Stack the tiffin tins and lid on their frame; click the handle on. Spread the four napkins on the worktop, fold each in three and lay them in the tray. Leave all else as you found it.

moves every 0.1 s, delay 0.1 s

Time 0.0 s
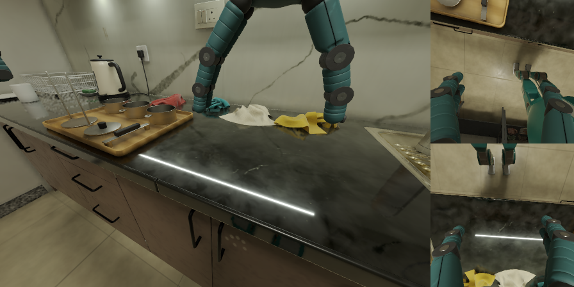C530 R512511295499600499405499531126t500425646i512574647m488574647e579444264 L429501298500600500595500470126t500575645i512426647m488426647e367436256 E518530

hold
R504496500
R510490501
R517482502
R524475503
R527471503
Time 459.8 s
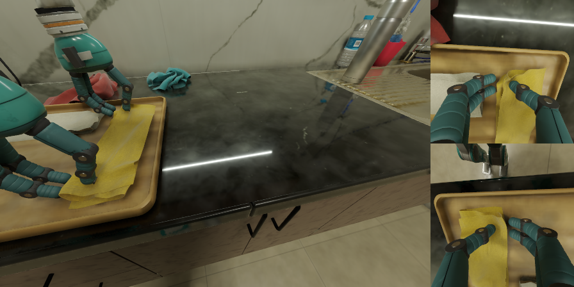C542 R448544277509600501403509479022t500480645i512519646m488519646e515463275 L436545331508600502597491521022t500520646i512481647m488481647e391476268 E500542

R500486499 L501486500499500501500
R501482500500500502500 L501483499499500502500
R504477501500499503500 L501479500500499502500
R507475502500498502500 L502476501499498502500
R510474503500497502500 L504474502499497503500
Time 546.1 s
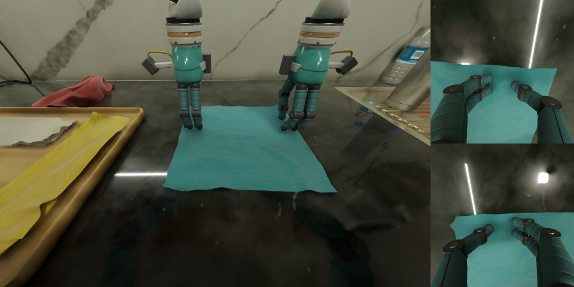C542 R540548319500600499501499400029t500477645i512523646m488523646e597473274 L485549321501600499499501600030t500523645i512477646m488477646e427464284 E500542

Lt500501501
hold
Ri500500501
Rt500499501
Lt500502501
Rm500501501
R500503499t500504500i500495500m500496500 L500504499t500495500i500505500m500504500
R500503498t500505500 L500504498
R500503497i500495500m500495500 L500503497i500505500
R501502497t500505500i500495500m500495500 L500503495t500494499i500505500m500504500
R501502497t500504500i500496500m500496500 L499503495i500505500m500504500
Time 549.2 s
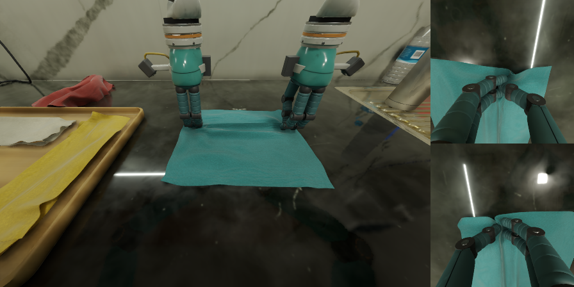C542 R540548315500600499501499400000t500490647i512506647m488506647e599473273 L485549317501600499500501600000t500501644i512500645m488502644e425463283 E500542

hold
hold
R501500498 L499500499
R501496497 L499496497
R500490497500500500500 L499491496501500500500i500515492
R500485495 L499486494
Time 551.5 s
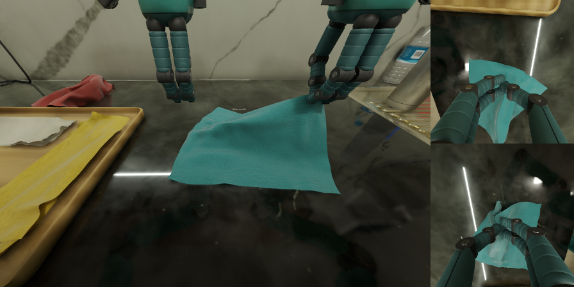C542 R540525302500600499501499400000t500490647i512506647m488506648e607461269 L485526304500600500500500600000t500504644i512497646m488499645e417447280 E500542

Lm500496501
R500501500 L501501500t500502500
hold
hold
Lt500502500m500495502
L500501501500501500500t500505501i500497501m500493502
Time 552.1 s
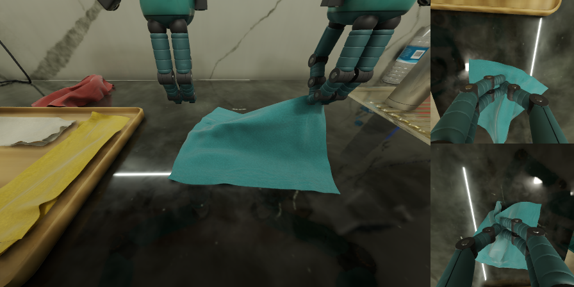C542 R540525302500600499501499400000t500490647i512506647m488506648e606461269 L485527304500600500500500600000t500504643i512497645m488499644e417447280 E500542

L501503503500502500500t500514502i500488502m500484503
L503505505500504500500t500523502i500478502m500476502
L504506507500506500500t500522501i500478501m500478501
L505507510500509500500t500514500i500485500m500486500
L506508512500511500500t500505500
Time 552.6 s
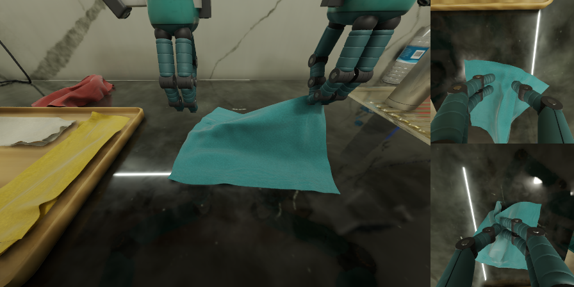C542 R540525302500600499501499400000t500490647i512506647m488506648e607461269 L486529307500600499508501600034t500527645i512477647m488475647e419449281 E500542

L507510513500511500500m500499500
L507510513500511500500t500499500
L507510513500511500500i500500499m500501500
L507510513500512500500t500499500
L507510513500512500500t500499500m500501499
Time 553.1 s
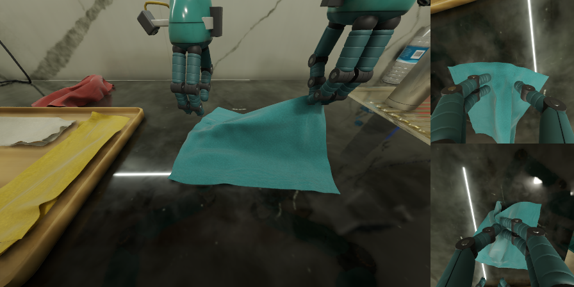C542 R540525302500600499501499400000t500490647i512506647m488506648e606461269 L490534314500600499529501596040t500529645i512473647m488472647e425454283 E500542

L507510512500511500500t500499500
L507511512500510500500t500499500
L507513511500510500500t500499500i500501500m500501500
L505517508500507500500
L502520504500503500500
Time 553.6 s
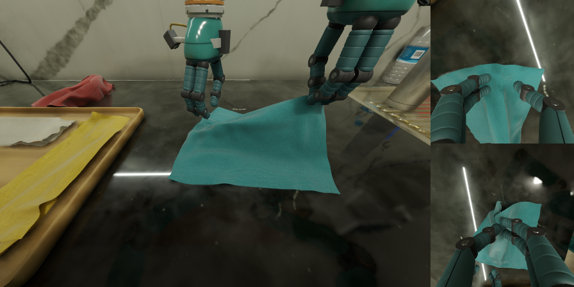C542 R540525302500600499501499400000t500490647i512506647m488506648e606461269 L494541320499600498548502588037t500528645i512473646m488473646e432460284 E500542

L500518501
L500514500
L500509500501500500500
L500504500
hold
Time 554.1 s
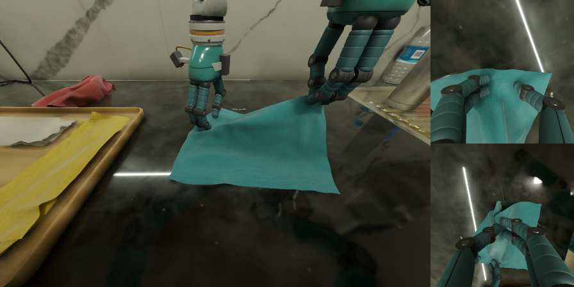C542 R540525302500600499501499400000t500490647i512506647m488506648e607461269 L494549321499600498549502587037t500528645i512474646m488474647e434466284 E500542

hold
hold
L500501500
L500502500
L500503500
L500504500
Lt500500501
hold
Li500500501
hold
hold
Lt500501501
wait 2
L499504498t500495500i500505500m500505500
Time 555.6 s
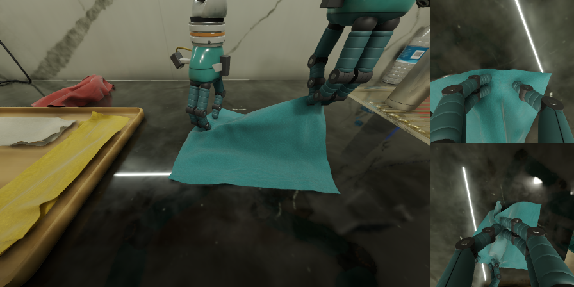C542 R540526302500600499501499400000t500490647i512506647m488506648e606461269 L494549321499600499549501587035t500526646i512474647m488474647e434466285 E500542

hold
L498503497t500495500i500505500m500505500
L497503497t500495500i500505500m500505500
L498503497t500495500i500505500m500505500
L498503497t500495500i500505500m500505500
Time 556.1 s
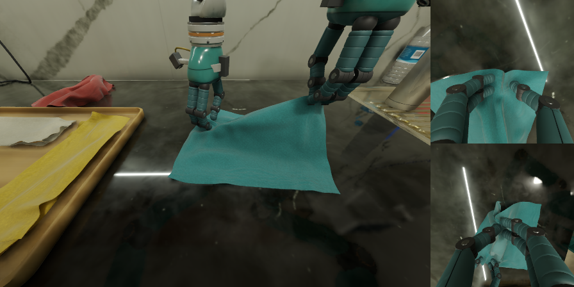C542 R540525302500600499501499400000t500490647i512506647m488506648e606461269 L493549320499600499549501587023t500520645i512481647m488480647e433466284 E500542

L498503497t500496500i500505500m500505500
L498503498t500496500i500505500m500505500
L498503498t500496500i500505500m500505500
L497503497t500496500i500504500m500505500
Lt500496500i500504500m500505500
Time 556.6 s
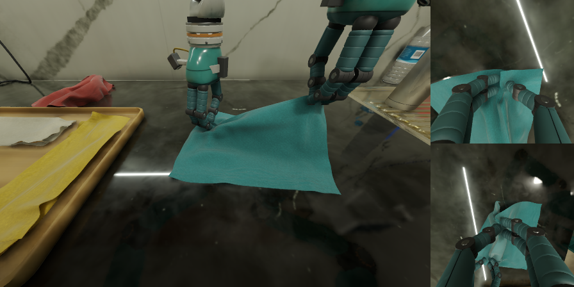C542 R540525302500600499501499400000t500490647i512506647m488506648e606461269 L493549319499600499549502587010t500514645i512487646m488486647e432465284 E500542

L498504497i500504500m500505500
L498504497t500496500i500504500m500505500
L498504497i500505500m500505500
L498504497t500496500i500504500m500505500
L498504497t500498500i500504500m500505500
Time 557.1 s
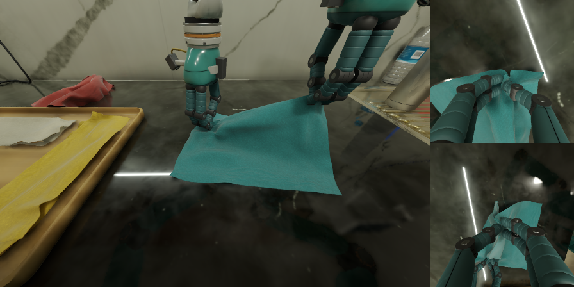C542 R540525302500600499501499400000t500490647i512506647m488506648e606461269 L492549318499600499549501587000t500510645i512493646m488493647e431465284 E500542

L498503498t500501500i500505500m500505500
L498504498i500505500m500505500
Lt500498499i500501499m500502499
L499503500t500489496i500506497m500507496
Lt500481492i500511494m500512493
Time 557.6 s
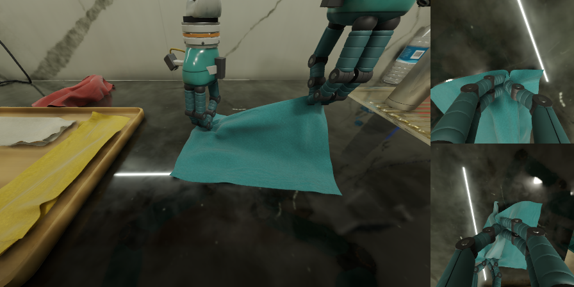C542 R540525302500600499501499400000t500490647i512506647m488506648e607461269 L492549317499600499549501587000t500512646i512496647m488497647e430465284 E500542

Lt500477488i500516491m500516491
Li500515492
Lt500479489
hold
hold
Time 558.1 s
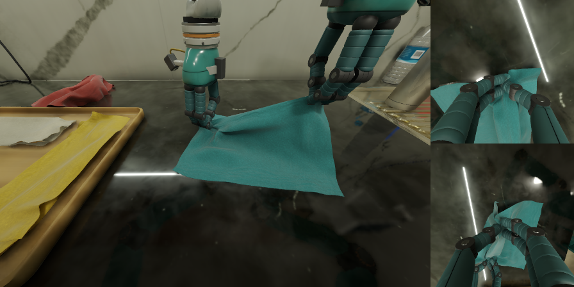C542 R540525302500600499501499400000t500490647i512506647m488506648e606461269 L492549317499600499549502587000t500509645i512497646m488498646e430465284 E500542

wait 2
R500500500 L499499499500499500500
L499498498
L498495498500498499500
L498493497500496499500
L498491496501495500500
L498491495501495500500
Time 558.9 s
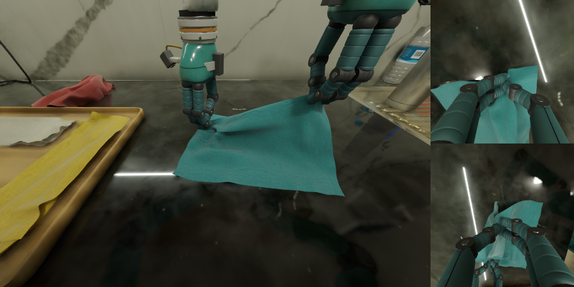C542 R540525302500600499501499400000t500490647i512506647m488506648e607461269 L491547316500600499547501588000t500508645i512497646m488498646e428463284 E500542

L498492496500495500500
L497493496499495500500
L497493496499494500500
L497493496500494500500
L498494496500495500500
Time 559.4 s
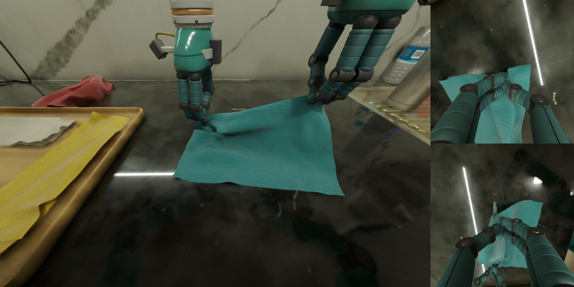C542 R540525302500600499501499400000t500490647i512506647m488506648e607461269 L490542314500600499537501593000t500508645i512497646m488498646e426460283 E500542

L498495497500496500500
L498496498
L499497499500499500500
L500499499500499500500
hold
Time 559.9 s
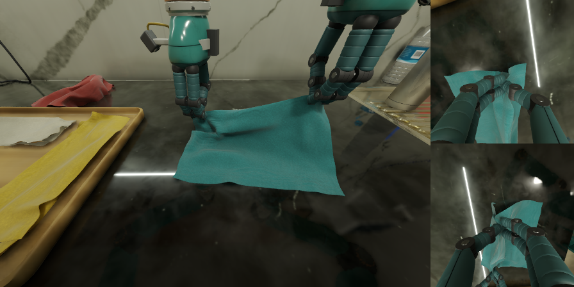C542 R540525302500600499501499400000t500490647i512506647m488506648e607461269 L489539313500600500531500595000t500508645i512497646m488498646e424458283 E500542

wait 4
L500501500
hold
hold
hold
R500497500501500500500 L499499499500499500500
R500495500 L499497498500498500500
R500496500 L498494497500497500500
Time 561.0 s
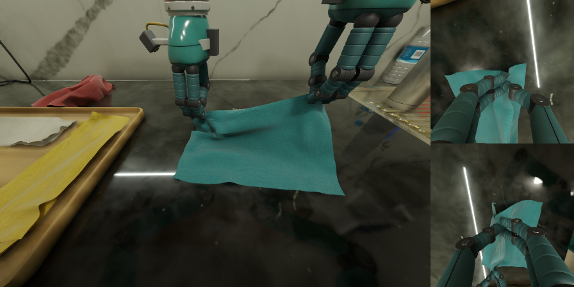C542 R540524302500600500501500400000t500490647i512506647m488506648e607461269 L489539312500600500530500596000t500508645i512497646m488498646e424458283 E500542

R500498500 L498492496500495500500
R500499501 L498491495500494500500
R500499501501501500500 L497489494499494500500
R500498500 L497488494499493500500
R500498500 L497488494500493500500
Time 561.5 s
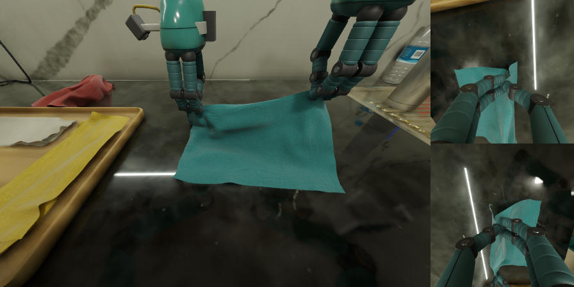C542 R540523303500600501500501400000t500490647i512506647m488506648e607460268 L487534310500600499520500598000t500508645i512497646m488498646e421454282 E500542

R500499501 L497489495500493500500
R500499501 L497489495500493501500
R500498500 L497488494500493501500
R500498500 L497489494500494500500
R500498500 L498491495499495500500
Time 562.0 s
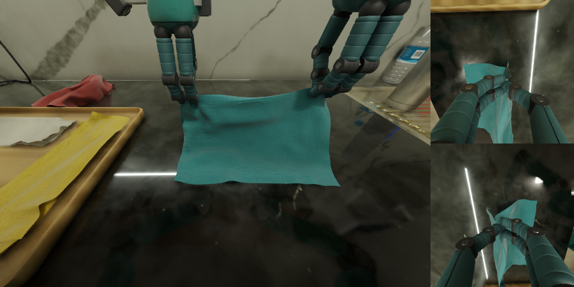C542 R540522303500600501500501400000t500490647i512506647m488506648e607460268 L486527306500600500507500600000t500507645i512497646m488498646e419450281 E500542

L498492496499495500500
R500499501 L498494497500496500500
L499496498500497500500
L500498499
hold
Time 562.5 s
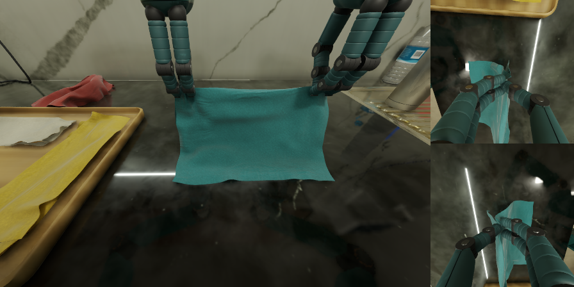C542 R540522303500600501500501400000t500490647i512506647m488506648e607459268 L485524305500600500499500600000t500507645i512497646m488498646e417447280 E500542

hold
hold
hold
L500499500
hold
hold
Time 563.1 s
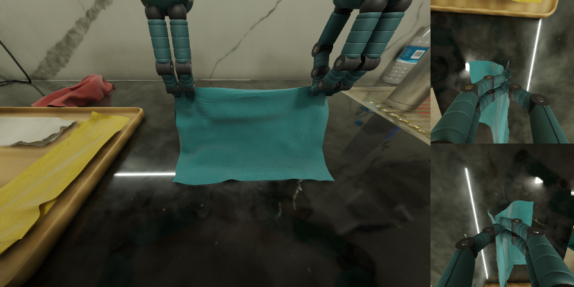C542 R540522303500600501500501400000t500490647i512506647m488506648e607459268 L485524305500600499499501600000t500507645i512497646m488498646e417447280 E500542

hold
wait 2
R500502498 L500502498501500500500
R500504496501500499500 L500504496
R500506493 L500506493501500500500
R500508491501500500500 L500507490
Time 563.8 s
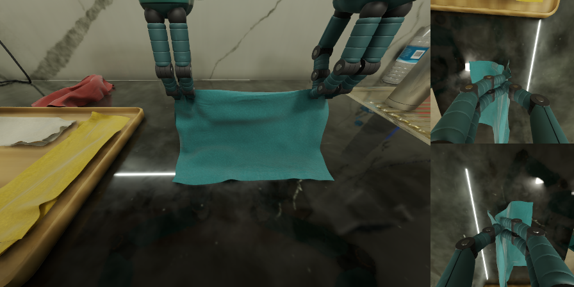C542 R540523302501600502500502400000t500490647i512506647m488506648e607460268 L485525303500600500499500600000t500507645i512497646m488498646e417447279 E500542

R501511489 L500509487502500500500
R501513487501500500500 L500511486502500500500
R500514487 L500512486502500500500
R500513487502500500500 L499512486502500500500
R500513487 L499512486
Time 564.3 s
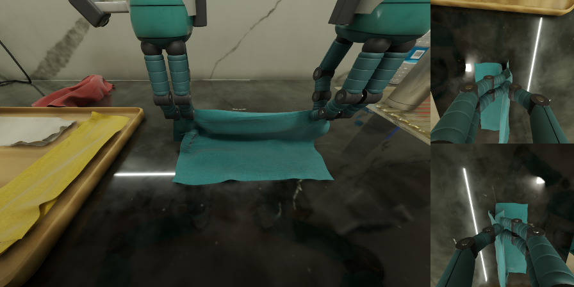C542 R540529296500600503500503400000t500490647i512506647m488506647e609462267 L485530297500600504499496600000t500507645i512497646m488498646e416448279 E500542

R500513486501500500500 L500513486501500500500
R500513486501500500500 L500513486502500500500
R500512487502500500500 L500513486
R500513487 L500513487501500500500e503503501
R500514487501500500500 L500514488501500500500
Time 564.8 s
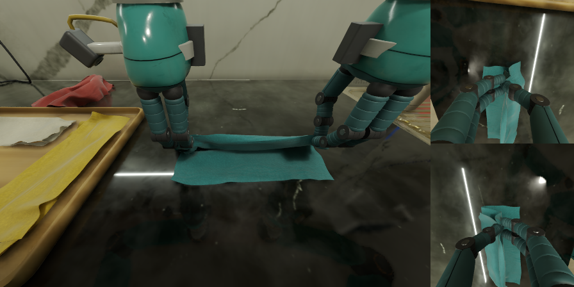C542 R540536288501600507500507400000t500490647i512506647m488506647e611466265 L485538289500600507499493600000t500507645i512497646m488498646e415451280 E500542

R500515489 L500514489501500500500
R500516490501499500500 L500515490501500500500
R500513491 L500513491
R500510492501500500500 L500511493
R500508494 L500508494
